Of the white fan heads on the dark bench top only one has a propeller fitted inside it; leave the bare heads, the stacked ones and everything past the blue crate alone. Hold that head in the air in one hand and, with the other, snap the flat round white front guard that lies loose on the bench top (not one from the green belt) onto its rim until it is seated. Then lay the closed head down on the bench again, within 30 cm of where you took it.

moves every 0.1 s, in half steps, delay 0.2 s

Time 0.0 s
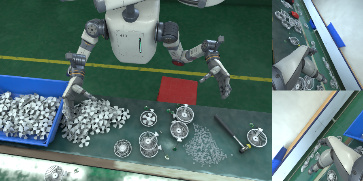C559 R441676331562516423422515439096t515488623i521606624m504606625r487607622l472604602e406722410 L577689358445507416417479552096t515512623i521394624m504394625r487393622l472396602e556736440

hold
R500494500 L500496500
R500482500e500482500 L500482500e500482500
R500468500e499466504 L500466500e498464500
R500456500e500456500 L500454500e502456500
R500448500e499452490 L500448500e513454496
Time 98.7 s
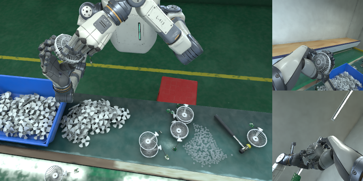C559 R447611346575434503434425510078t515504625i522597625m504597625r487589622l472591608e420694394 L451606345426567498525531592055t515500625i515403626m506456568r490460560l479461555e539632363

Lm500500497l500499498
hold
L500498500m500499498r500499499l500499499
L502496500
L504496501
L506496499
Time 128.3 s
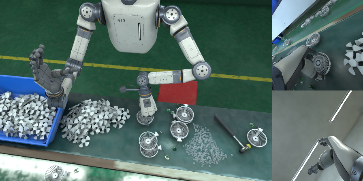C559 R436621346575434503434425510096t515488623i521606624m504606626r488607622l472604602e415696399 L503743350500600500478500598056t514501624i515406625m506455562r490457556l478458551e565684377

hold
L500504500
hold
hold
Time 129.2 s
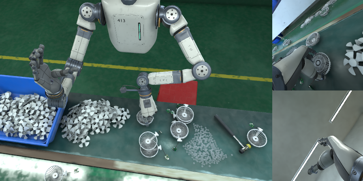C559 R436621346575434503434425510096t515488623i521606624m504606626r488607622l472604602e415696399 L502744349500600500478500598056t515501624i515406625m506455562r490457556l478458551e565684378

hold
L500500500
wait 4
Lt500491501i500508501
Lt500499500i500501500
Lt500502500i500498500
Lt500504500i500496500
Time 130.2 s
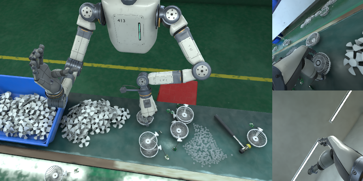C559 R436621346575434503434425510096t515488623i521606624m504606626r488607622l472604602e415696399 L502744349500600500478500598057t514502624i515405625m506455562r490457556l478458551e565684378

Lt500509499i500491499m500501502r500501502l500501501
Lt501509498i501491498m500501506r500502504l500501502
Lt501506499i501494499r500503505l501502506
Lm500500506r500501506l501501503
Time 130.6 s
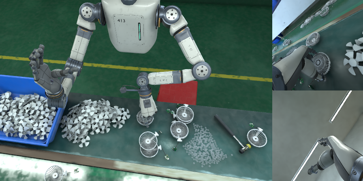C559 R436621346575434503434425510096t515488623i521606624m504606626r488607622l472604602e415696399 L502744349500600500478500598070t515511623i515395624m506457566r490458558l478459552e565684378

Lm500500506r500501504l501502505
Lm500500505r500500504l501501504
Lm500500504r500500502
Lr500500502l500500502
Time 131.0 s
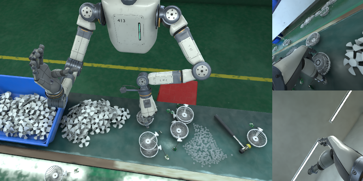C559 R436621346575434503434425510096t515488623i521606624m504606626r488607622l472604602e415696399 L502744349500600500478500598072t515513623i515394624m506457573r490460564l479461558e565684378

hold
Lr500500501
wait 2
L500474500
L500446500
L502426498
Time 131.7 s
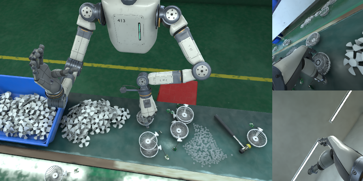C559 R436621346575434503434425510096t515488623i521606624m504606626r488607622l472604602e415696399 L502742349500600500478500598072t515512623i515394624m506457574r490460566l479461559e565683377

L501414494
L499408492e499458478
L498410490
L499426490
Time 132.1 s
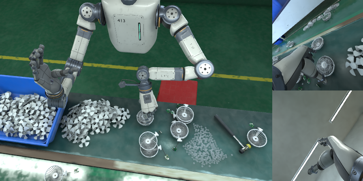C559 R436621346575434503434425510096t515488623i521606624m504606626r488607622l472604602e415696399 L502727349499600500478500598072t515512623i515394624m506457574r490460566l479461559e566677374

L499450494
L498474498
hold
L500500500
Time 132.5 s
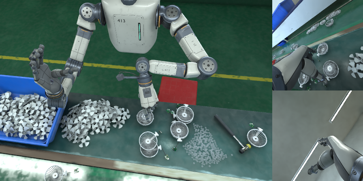C559 R436621346575434503434425510096t515488623i521606624m504606626r488607622l472604602e415696398 L502712347499600500478500598072t515512623i515394624m506457574r490460566l479461559e565672371

hold
hold
hold
hold
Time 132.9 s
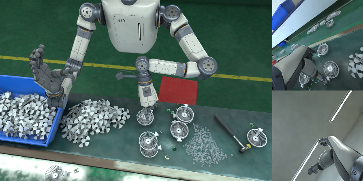C559 R436621346575434503434425510096t515488623i521606624m504606626r488607622l472604602e415696398 L502712347499600500478500598072t515512623i515394624m506457574r490460566l479461559e565672371

hold
hold
hold
hold
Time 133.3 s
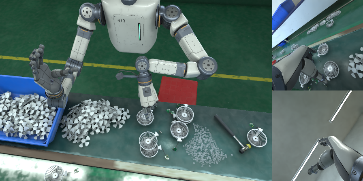C559 R436621346575434503434425510096t515488623i521606624m504606626r488607622l472604602e415696398 L502712347499600500478500598072t515512623i515394624m506457574r490460566l479461559e565672371

hold
hold
hold
hold
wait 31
done
